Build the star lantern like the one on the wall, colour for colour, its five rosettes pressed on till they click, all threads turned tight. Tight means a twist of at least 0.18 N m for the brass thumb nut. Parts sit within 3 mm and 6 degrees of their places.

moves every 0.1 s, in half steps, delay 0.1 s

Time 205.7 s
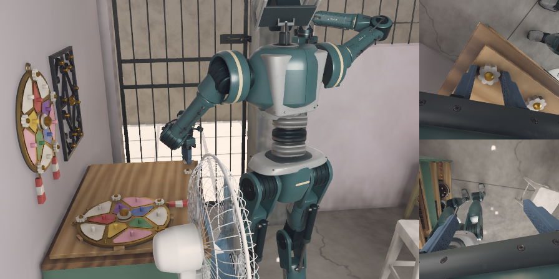C520 R604577697500600500590500544110e673534672 L470684679499600500545500411037e463625604

hold
hold
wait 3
L498488484500496500500
L496474464500490500500
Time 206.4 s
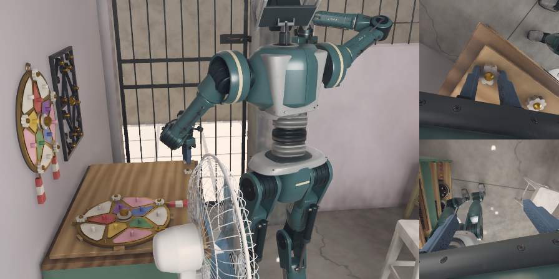C520 R604577697500600500590499544110e673534672 L470684679499600500545500411030e463625604

L492460431500480500500
L488450405499470498500e474494410
L485454387499464498500e476488392
L485464377499462498500e476474382
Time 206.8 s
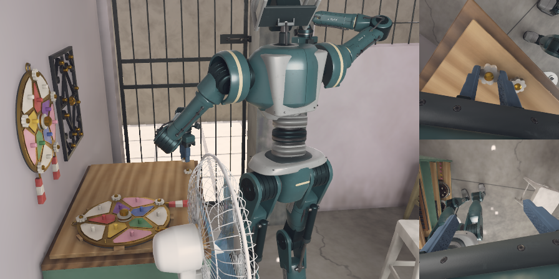C520 R604577697500600500590500544110e673534672 L468676665499600500557500418030e458624591

L485480375497462500500e481462378
L485494375497462500500
L485502375500460500500
L485502380500462500500
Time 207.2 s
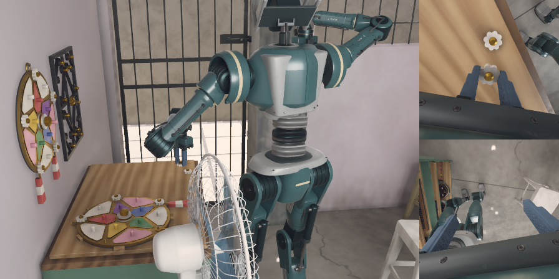C520 R604577697500600500590500544110e673534672 L466671642500600500576500435030e454616564

L489500399497470500500e480402418
L491500420497476500500e482408444
L492502431500478500500e495424452
L494502430500478500500e525458440
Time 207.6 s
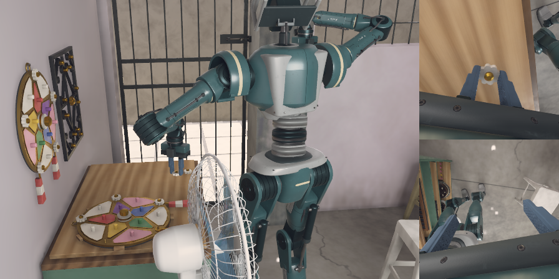C520 R604577697500600500590500544110e673534672 L462671616500600500591500458030e450596545

L494502423499476498500e569498418
L490500415497474500500e600518410
L486500406498472501500e621516412
L484500396500468503500e650522418
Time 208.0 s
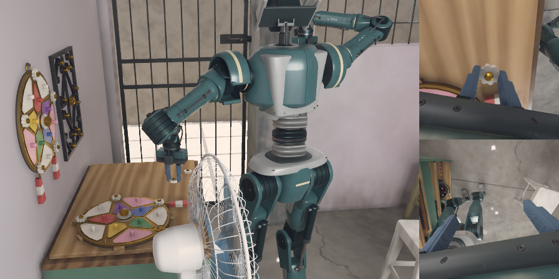C520 R604577697500600500590500544110e673534672 L461671601501600500597499475030e463592529

L482500384498466501500e673530436
L485500377498464501500e676534463
L487502376498462501500e665538492
L487504376498462501500e643546517
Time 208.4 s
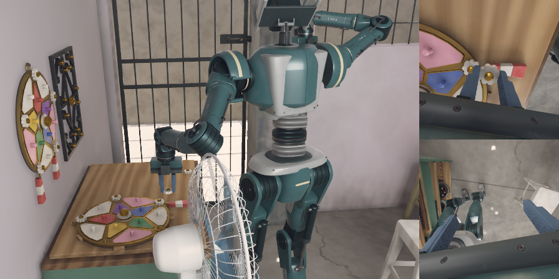C520 R604577697500600500590499544110e673534672 L458671576500600501600500500030e498598515

L488506378499462498500e619554537
L487510381499462498500e589562551
L488516388500464500500e558564556
L492524407500470500500e530556548
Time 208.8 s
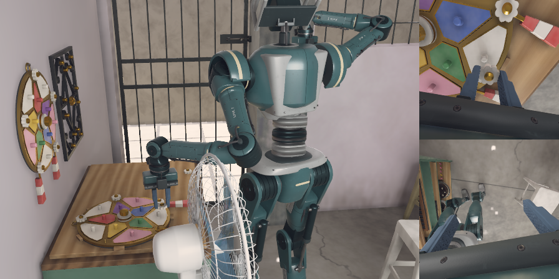C520 R604577697500600500590499544110e673534672 L455671553500600500597500525030e524608522

L495526432500478500500e511534529
L495522466500488500500
L495514489
hold
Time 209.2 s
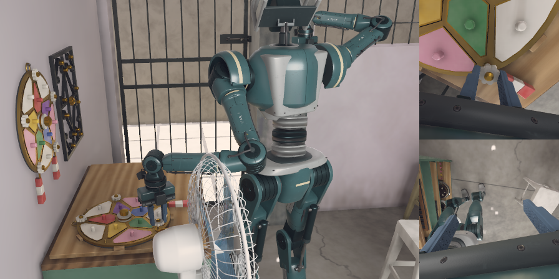C520 R604577697500600500590500544110e673534672 L453676534500600501590500545030e529615528

hold
hold
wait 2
L500504500499500498500
L500506500
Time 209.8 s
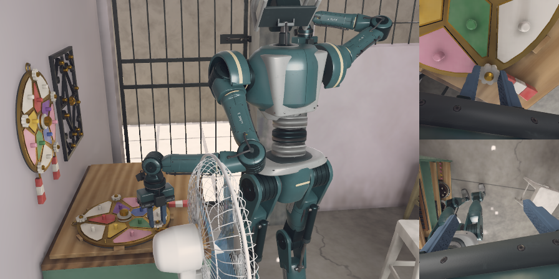C520 R604577697500600500590499544110e673534672 L453677534500600500590500545030e528616528

L501508502
L501508502
L500510500
L500508500
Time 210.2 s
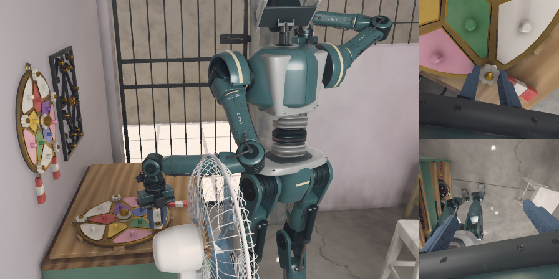C520 R604577697500600500590499544110e673534672 L453678534501600500590499545030e528616528

hold
L500502500
hold
hold
L500504500
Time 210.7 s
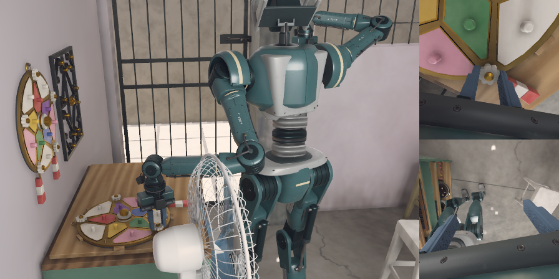C520 R604577697500600500590500544110e673534672 L453679534501600500590499544030e528616528

L500510500
L500512500
L500512500
L500514500
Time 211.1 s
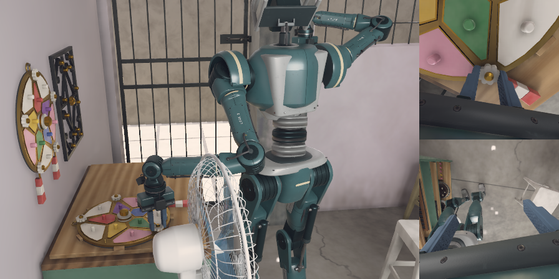C520 R604577697500600500590500544110e673534672 L453680534500600500590500544030e528616529

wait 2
L500506500
L500498500499500498500
L500496500
hold
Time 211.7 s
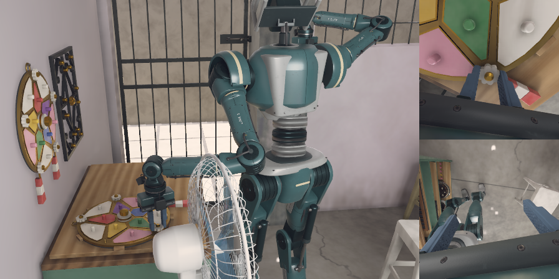C520 R604577697500600500590500544110e673535672 L453680534500600500590500545030e528616529

hold
L500498500500500500512
L500500500
hold
L500502500499500498500
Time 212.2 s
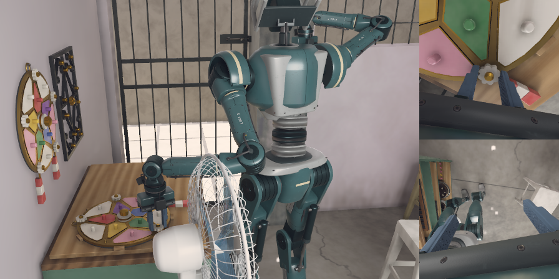C520 R604577697500600500590499544110e673534672 L453680534500600500590500545039e528616529

hold
L500500500
hold
hold
L500490500
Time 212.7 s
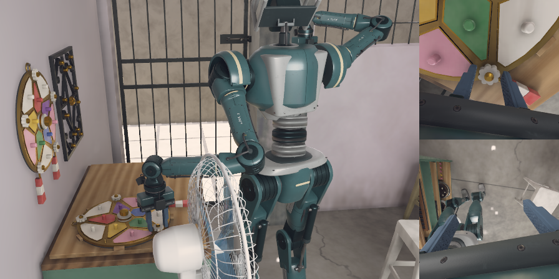C520 R604577697500600500590499544110e673534672 L453680534501600499590500545042e528616528

L501478502
L503468515500506500500e503496498
L505464534500514500500
L507472567500524500500
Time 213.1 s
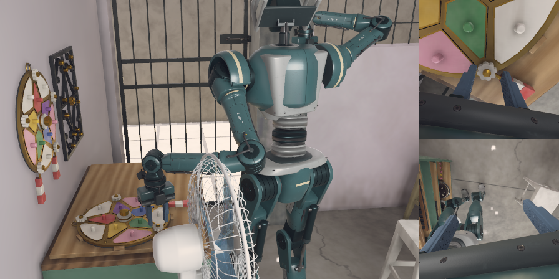C520 R604577697500600500590499544110e673534672 L453676535501600499590500543042e528615528

L512484595500534500500
L515494613500542500500e486514508
L517498619500544500500e474520512
L517500621502546499500e464522511
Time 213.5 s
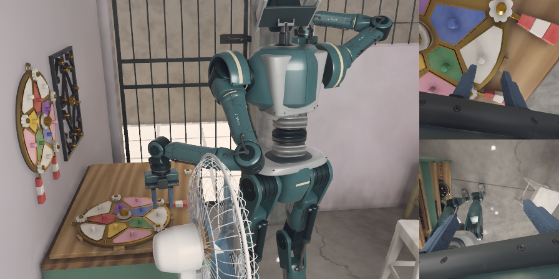C520 R604577697500600500590499544110e673534672 L456672557500600499599500516042e527616528

L518500623502546499500e452526515
L517500621502546499500
L516500624502546499500e410514506
L518500623501544502500e372494497
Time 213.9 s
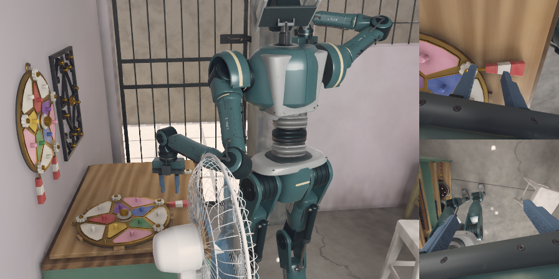C520 R604577697500600500590499544110e673534672 L460672583500600499598500481042e516622531

L521500624502544499500e343484508
L522500622502546499500e334484537
L523500624502546499500e346490570
L524500621502546499500e382508596
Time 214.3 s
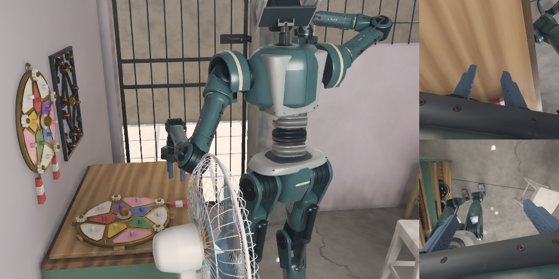C520 R603577697500600500590499544110e673534672 L465672610499600499586500449042e484620535

L524500621502546499500e408516614
L525506623502546496500e433520623
L523512620502544496500e455518622
L520516606502538499500
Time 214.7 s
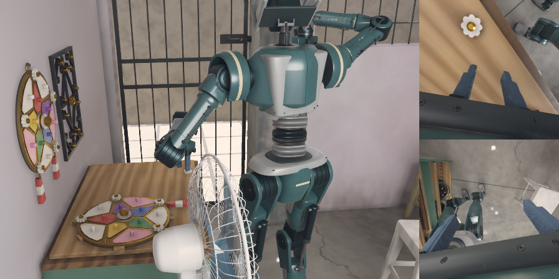C520 R604577697500600500590499544110e673534672 L470673636499600499564499423042e463623559

L517520584502530499500
L512518551502518499500
L504514522
L500508507503502500500
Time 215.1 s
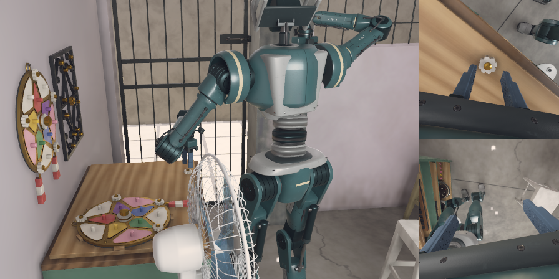C520 R604577697500600500590499544110e673534672 L472676650499600498549499413042e462627577

L501502502
hold
hold
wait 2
L498512501499504498500
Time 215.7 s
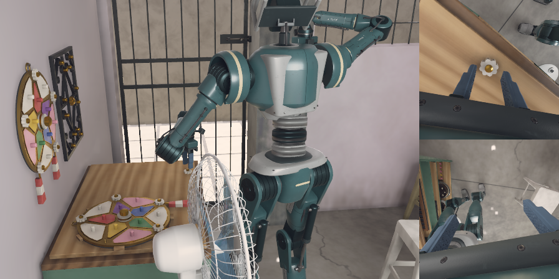C520 R604577697500600500590500544110e673534672 L473677651499600500548500412042e462627577

L498524501499506498500
L500530500500506500500
L500528500
L500518500
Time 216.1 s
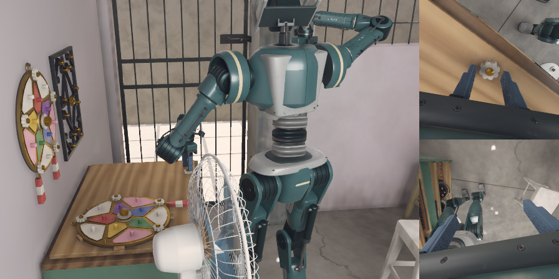C520 R604577697500600500590500544110e673534672 L472681651499600499545499411042e462627577

L500510500
hold
hold
L500500500500500500460
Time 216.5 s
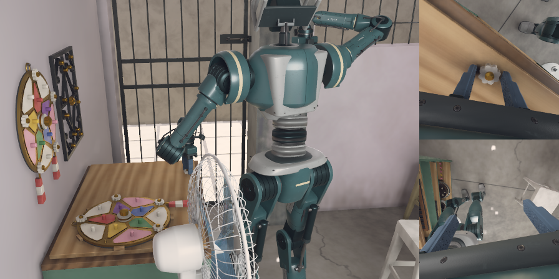C520 R604577697500600500590500544110e673534672 L472684651499600499545500410042e463628577

L500500500500500500460
L500500500500500500461
hold
hold
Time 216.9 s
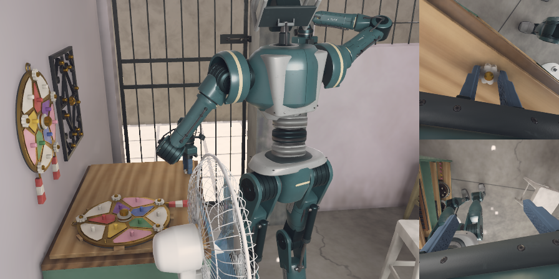C520 R604577697500600500590500544110e673534672 L472684651499600499545500410031e463628577

hold
L498488497500498500500
L495472489500492500500
L484456465500476500500e493488463
L472446438500458500500e491478437
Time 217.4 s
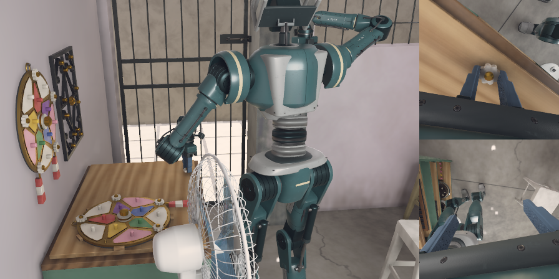C520 R604577697500600500590500544110e673534672 L472681650499600499547500412030e462627576

L462446411500442500500e491464410
L455454394499430498500e497452394
L449472386499424498500e511448386
L449488386498424501500e532454388
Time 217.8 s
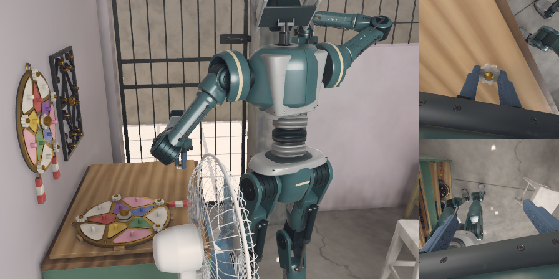C520 R604577697500600500590500544110e673534672 L464670632500600500578500438030e460619557

L449498386498424501500e555464396
L449500386498422501500e575476409
L448502384498422501500e588486424
L449502382498422501500e591492439
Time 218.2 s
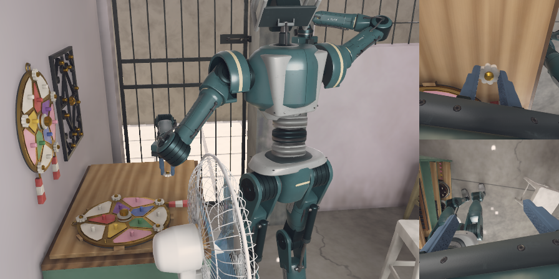C520 R604577697500600500590500544110e673534672 L453668608500600500600500490030e471611535

L449504382497422500500e586498455
L450504383499422498500
L450504383500422500500
L450504383498422501500
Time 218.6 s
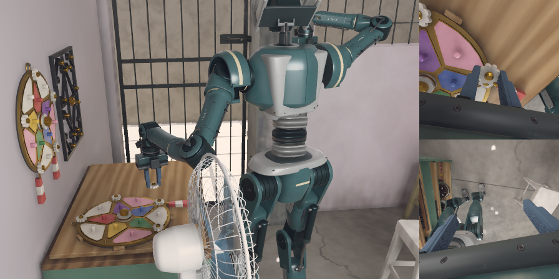C520 R604577697500600500590500544110e673534672 L442668583500600500589500546030e489610524

L451502385498424501500
L451502385498424501500
L451504385499422498500
L452508386499422498500
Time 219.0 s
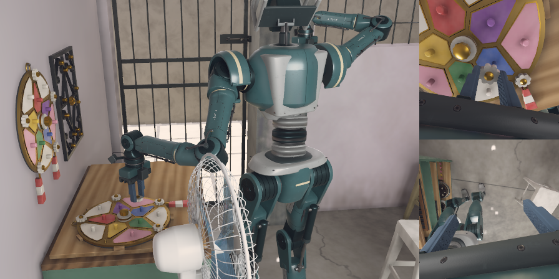C520 R604577697500600500590500544110e673534672 L431668558500600500549500587030e498611523

L452516386498424501500e489516513
L451524385498424501500e477516516
L454530393498428501500
L457532403498434501500
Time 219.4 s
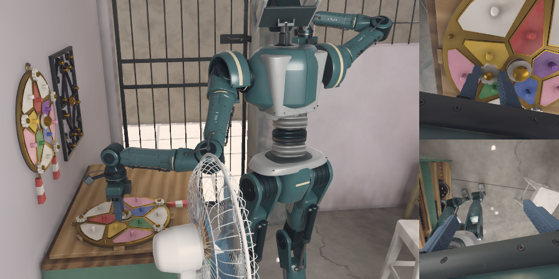C520 R604577697500600500590500544110e673535672 L421671533500600500493500600030e496613525

L468528429497452500500
L481520457499470498500
L492510479498486501500
hold
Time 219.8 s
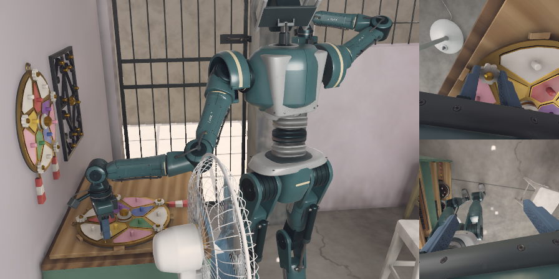C520 R603577697500600500590500544110e673535672 L414676517501600500456501590030e488613527

L500502500500500500500
hold
hold
L500502503
